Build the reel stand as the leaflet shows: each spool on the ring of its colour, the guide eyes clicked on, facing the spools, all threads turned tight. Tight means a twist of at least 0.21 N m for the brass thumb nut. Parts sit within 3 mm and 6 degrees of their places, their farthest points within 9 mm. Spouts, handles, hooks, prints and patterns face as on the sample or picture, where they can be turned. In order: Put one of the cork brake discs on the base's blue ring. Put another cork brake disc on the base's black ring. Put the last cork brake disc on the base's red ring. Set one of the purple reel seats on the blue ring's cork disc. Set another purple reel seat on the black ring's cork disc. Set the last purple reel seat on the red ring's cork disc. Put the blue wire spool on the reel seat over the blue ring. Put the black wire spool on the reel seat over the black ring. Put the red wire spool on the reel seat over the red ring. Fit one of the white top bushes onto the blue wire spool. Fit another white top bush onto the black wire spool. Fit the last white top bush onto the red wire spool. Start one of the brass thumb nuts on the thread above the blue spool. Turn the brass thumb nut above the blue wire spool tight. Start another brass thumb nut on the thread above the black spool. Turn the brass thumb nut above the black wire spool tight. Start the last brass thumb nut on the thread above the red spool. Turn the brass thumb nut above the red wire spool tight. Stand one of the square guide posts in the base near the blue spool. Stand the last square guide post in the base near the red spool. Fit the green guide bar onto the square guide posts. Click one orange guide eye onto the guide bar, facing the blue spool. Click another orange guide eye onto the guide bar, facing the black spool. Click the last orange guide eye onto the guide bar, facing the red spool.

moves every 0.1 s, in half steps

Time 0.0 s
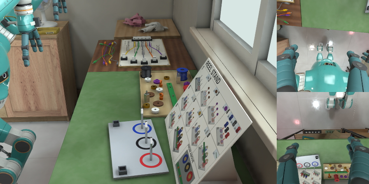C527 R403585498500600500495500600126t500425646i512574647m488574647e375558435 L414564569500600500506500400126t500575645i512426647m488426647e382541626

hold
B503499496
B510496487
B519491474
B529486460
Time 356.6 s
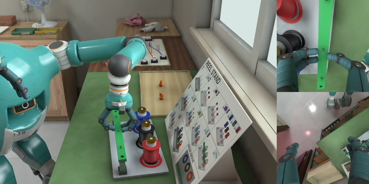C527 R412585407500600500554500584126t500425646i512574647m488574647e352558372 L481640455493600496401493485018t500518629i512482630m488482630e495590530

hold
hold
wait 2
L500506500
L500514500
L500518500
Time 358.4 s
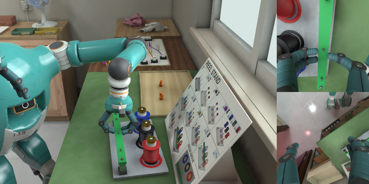C527 R412585407500600500554500584126t500425646i512574647m488574647e352558372 L481643455494600496401493485022t500520629i512481630m488481630e496591530

L498494501t500506501i500494500m500494500
L498482501t500505500i500496500m500496500
L500468500t500503500
L500448500
L501432502
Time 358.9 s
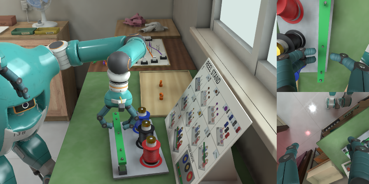C527 R412585407500600500554500584126t500425646i512574647m488574647e352558372 L481636455494600496401493485032t500526629i512476630m488476630e495588530

L509428518e494460516
L519434538502496499500
L526460552502484499500
L531490561502470499500
L537508574503464501500
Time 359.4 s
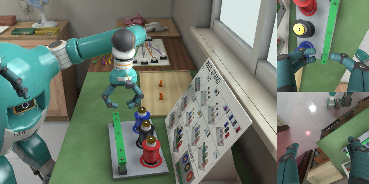C527 R412585407500600500554500584126t500425646i512574647m488574647e353558372 L485623463495600496403494477033t500526629i512476630m488476630e494582540

L544516584503466501500
L546518591503466498500
L546518591503466498500
L546518591503466501500e476500586
L546520591503466501500e471498582
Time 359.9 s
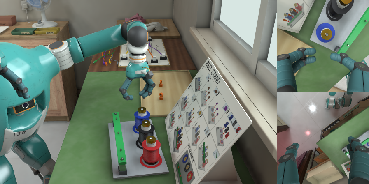C527 R412585407501600500554500584126t500425646i512574647m488574647e352558372 L498627490497600497418496444033t500526629i512476630m488476630e490583564

L546520591503466498500e468500577
L548518590503466498500e466498569
L548518590502466499500
L548518590502466499500
L545518590504466500500
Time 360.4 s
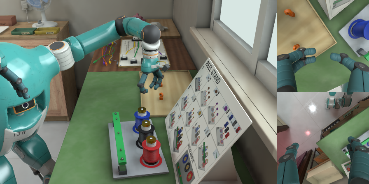C527 R412585407500600500554500584126t500425646i512574647m488574647e352558372 L511633515499600498440498420033t500526629i512476630m488476630e481583583

L542516585504466500500
L535514566503466498500
L527514549503468498500
L523520544502480499500
L523526544
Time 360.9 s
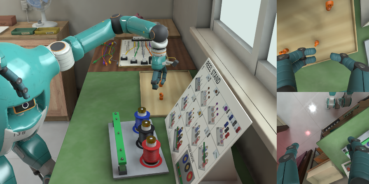C527 R412585407500600500554500584126t500425646i512574647m488574647e352558372 L520637533500600500465500406033t500526629i512476630m488476630e475583591

L515524531
L507520515
hold
hold
L499500498
hold
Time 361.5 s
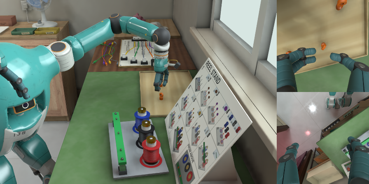C527 R412585407500600500554500584126t500425646i512574647m488574647e353558372 L522641537500600500465500406033t500526629i512476630m488476630e473583593

hold
L499514498t500494500i500504500m500504500
L501528497t500493500
L501536497i500504500m500504500
L500538500t500501500i500500501m500500501
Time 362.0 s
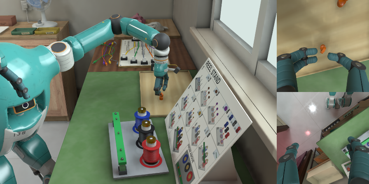C527 R412585407500600500554500584126t500425646i512574647m488574647e353558372 L522647537500600501465500406023t500519629i512480630m488480630e474583593

L500532500t500498498i500502499m500502499
L500524500t500500501i500502500m500502500
Lt500497499i500504499m500504499
Lt500492496i500508497m500508497
L500500500t500498499i500501500m500501500
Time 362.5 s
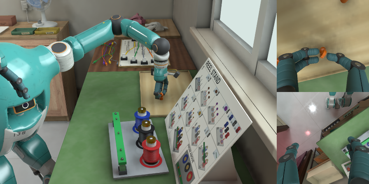C527 R412585407500600500554500584126t500425646i512574647m488574647e353558372 L522652537500600501465500406013t500515627i512485629m488485629e474584592

Lt500502501i500499501m500499501
Lt500501503i500501502m500501502
Lt500498502i500503501m500503501
L500502500t500496501i500504501m500504501
Lt500495500i500505500m500505500
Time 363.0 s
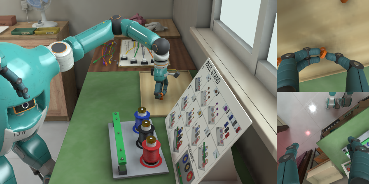C527 R412585407500600500554500584126t500425646i512574647m488574647e353558372 L522652537500600500465500406011t500514629i512487631m488487631e474584592

Lt500496500i500505500m500505500
Lt500497500i500505500m500505500
Lt500497500i500505500m500505500
Lt500496500i500505500m500505500
Lt500500499i500501499m500500499
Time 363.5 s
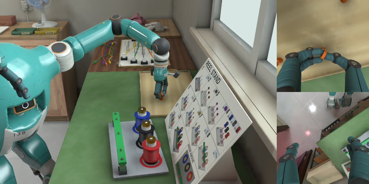C527 R412585407500600500554500584126t500425646i512574647m488574647e353558372 L522652537500600500465500406000t500510630i512492631m488493631e474584592

Lt500499498i500501498m500501498
Lt500498498i500502498
L500498500t500497498i500503499m500503499
L500486500t500497499
L500470500
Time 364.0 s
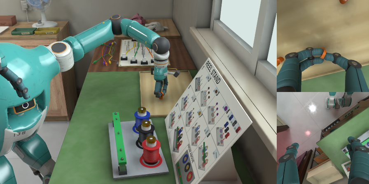C527 R412585407500600500554500584126t500425646i512574647m488574647e353558372 L522650537500600500465500406000t500510629i512492631m488495629e474584593

L499448498
L496428493i500504498
L483418477
L469418458500502500500
L457436440500512500500t500497498
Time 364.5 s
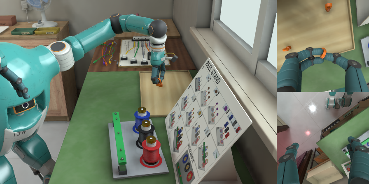C527 R412585407500600500554500584126t500425646i512574647m488574647e353558372 L518630530501600500463500407000t500510629i512492631m488495629e475582591

L448460426501524502500e525492468
L440478417501528502500t500497499
L438488414500524500500
L437496412500522500500
L437496412498522501500
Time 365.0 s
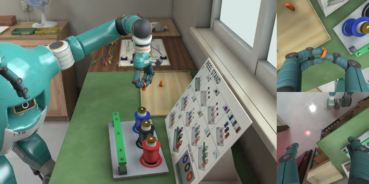C527 R412585407500600500554500584126t500425646i512574647m488574647e353558372 L501625507501600501443501418000t500509629i512492631m488495629e483581579

L437494412499522503500
L437494412501522502500
L437496412500522500500e529492415
L438498414498520501500
L441506419498520501500
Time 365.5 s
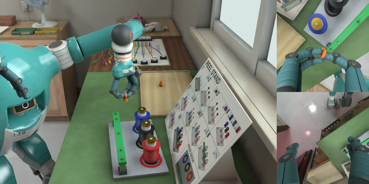C527 R412585407500600500554500584126t500425646i512574647m488574647e353558372 L484624483500600501427500431000t500509629i512492631m488495629e492581558

L449518428498520501500
L467536452500512500500
L482546476
L493538493
L499522498
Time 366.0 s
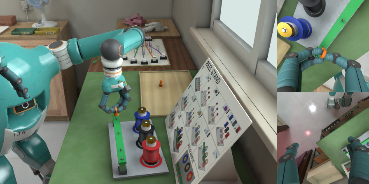C527 R412585407500600500554500584126t500425646i512574647m488574647e353558372 L477633474500600501423501437000t500509629i512492631m488495629e495584545

hold
hold
hold
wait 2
L500502500489510498500
L498506501481520496500e496500538
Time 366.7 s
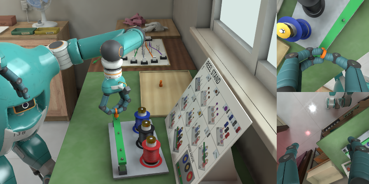C527 R412585407500600500554500584126t500425646i512574647m488574647e352558372 L478634474500600500422500438000t500509629i512492631m488495629e495585547

L499508503486516497500
L500510500493508500500
L499512498
L500510500
hold
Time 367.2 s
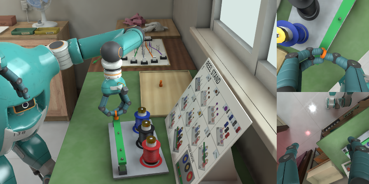C527 R412585407500600500554500584126t500425646i512574647m488574647e352558372 L477637473501599490416496446000t500509629i512492631m488495629e494586551

L500502500
hold
Li500505497
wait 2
L500508500
L500514500
L500518500
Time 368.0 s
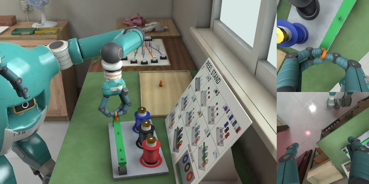C527 R412585407501600500554500584126t500425646i512574647m488574647e352558372 L477638473502599490416496446000t500509629i512492630m488495629e494587551

L500524500i500506498m500502500
L501530502t500496499
L501534502t500495498m500502499
L501532502t500494499i500507499m500502499
Lt500493499i500508500m500502499
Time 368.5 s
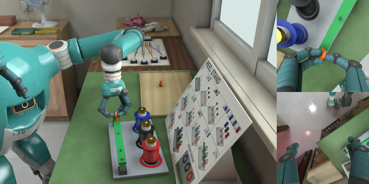C527 R412585407501600500554500584126t500425646i512574647m488574647e352558372 L477639473502599488416496446000t500509626i512491628m488498628e494587552

Lt500493499i500509500m500502499
hold
L501528502
L501522502
L501512502
L501504502
L501498502
L500496500
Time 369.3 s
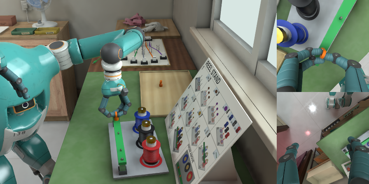C527 R412585407500600500554500584126t500425646i512574647m488574647e352558372 L477638473502599490416496446000t500509629i512492630m488498629e494587551

L500494500t500493495i500508496
L500494500t500495497i500507497m500500499
Li500507496
Lt500495496m500499500
hold
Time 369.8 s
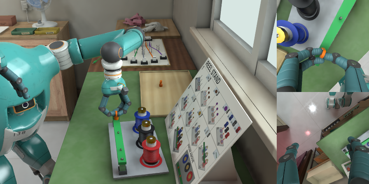C527 R412585407500600500554500584126t500425646i512574647m488574647e352558372 L478637473501599490416496446000t500509629i512492631m488497629e494587551

hold
L500504500
L500508500
L498510501
L500510500m500501500
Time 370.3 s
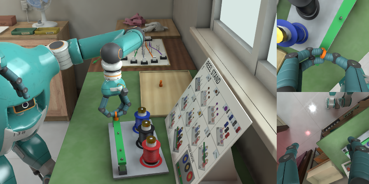C527 R412585407500600500554500584126t500425646i512574647m488574647e352558372 L477638473502599490416496446000t500509629i512492630m488497629e495587551

Lt500494496i500508496
Lt500493496
Li500509496m500501500
hold
Lt500494497i500507497
L501504502t500498499i500502499
L501502502t500501500i500499500m500499500
L500500500t500502500i500498500m500497500
Lt500504500i500496500m500496500
L500498500t500505500i500495500m500495500
L500494500t500508500i500489500m500486501
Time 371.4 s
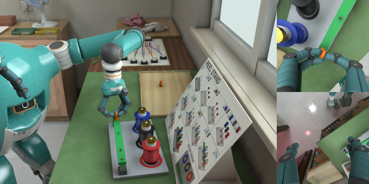C527 R412585407500600500554500584126t500425646i512574647m488574647e352558372 L477638474501600490416496446004t500513629i512489630m488494629e495587551

L500482500i500492500m500488501
L500468500i500495500
L501448502t500502501i500499501m500496501
L504436507e493470507
L519446538502504499500e486470537
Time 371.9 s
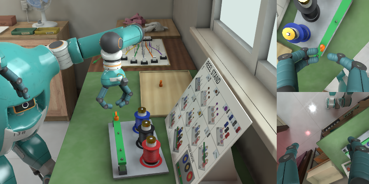C527 R412585407500600500554500584126t500425646i512574647m488574647e352558372 L478627474501599490416496446020t500519629i512481631m488483630e493582551

L533466571502508499500
L542490589503510501500
L547508593504512500500
L546516591504512500500
L546516591503512501500
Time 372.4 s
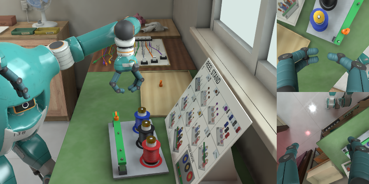C527 R412585407500600500554500584126t500425646i512574647m488574647e352558372 L488624495501600492412497453020t500519630i512482631m488483630e486582574

L546516591503510501500
L547516593504510500500
L546516591504512500500
L545516590503512498500
L544516593503510498500
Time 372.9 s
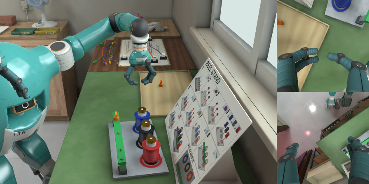C527 R412585407500600500554500584126t500425646i512574647m488574647e352558372 L501629522500600495407498463020t500519630i512482631m488483630e472581593

L546516594504510500500
L547516593503512501500
L546516591503512501500e465498527
L546516591503510498500
L546516591503512498500
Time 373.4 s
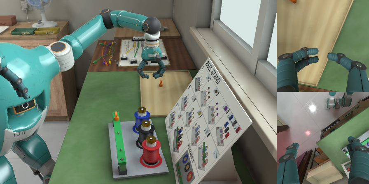C527 R412585407500600500554500584126t500425646i512574647m488574647e353558372 L514633548500600497404499473020t500519630i512482631m488483630e461579602

L545518590504514500500
L543518586506514498500
L537522574503510498500
L528526556502504499500
L516524533
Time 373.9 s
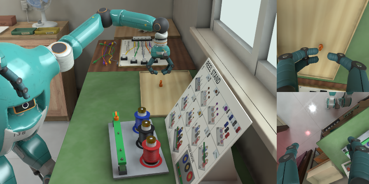C527 R412585407501600500554500584126t500425646i512574647m488574647e353558372 L524639569500600500402500482020t500519630i512482631m488482630e458578604

L506520513
hold
hold
hold
hold
hold
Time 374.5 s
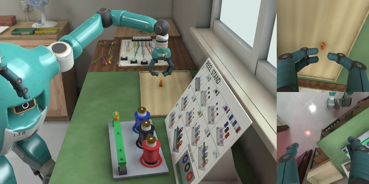C527 R412585407500600500554500584126t500425646i512574647m488574647e353558372 L525641571500600500402500482020t500519630i512482631m488482630e458578604

L502514499
L501530497
L501538497
L500538500
L500532500
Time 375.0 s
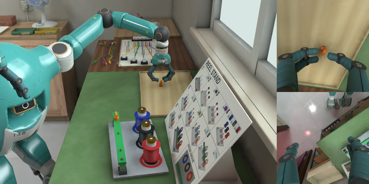C527 R412585407500600500554500584126t500425646i512574647m488574647e353558372 L525649571500600501402500482020t500519630i512482631m488482630e459578603

L500522500
L500510500
hold
hold
L500502500t500494500i500505500m500504500
Lm500505500
